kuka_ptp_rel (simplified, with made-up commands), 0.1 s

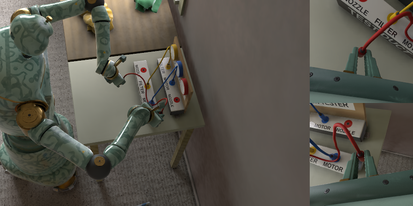R joints 105 51 -103 104 -130 49 -153, 635 -194 125, 59 31 -75, 45 -89 -1, 15. L joints 119 7 -116 108 103 -90 152, 493 30 98, 39 16 -91, 37 -93 0, 15. Torso joints 225. Base. Camera 320 -898 1652, 18 44 -88, 97 -21 9

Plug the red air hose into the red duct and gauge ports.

R: PTP_REL {A1 -2.04, A2 -2.31, A3 1.11, A4 -3.35, A5 -1.84, A6 -3.19, A7 1.58}
R: GRIP(0.0)
L: PTP_REL {A1 -0.30, A2 0.55, A3 -1.17, A4 -0.07, A5 -2.79, A6 -1.69, A7 1.47}
L: GRIP(0.0)
SET_torso({t1 1.0})
